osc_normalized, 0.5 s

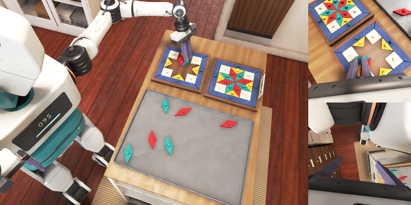R 213 -181 226, 0 0 -100, 0 100 0, 128. L 306 685 40, 36 -8 -93, -23 -97 0, 13. Base. Camera 599 -66 936, -28 42 -86, 83 56 1

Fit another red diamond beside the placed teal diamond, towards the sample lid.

[0.000, 0.000, 0.000, 0.000, 0.000, 0.000, -1.00, 0.002, -0.003, 0.010, 0.000, 0.000, 0.000, 0.56, 0.000, 0.000, 0.000]
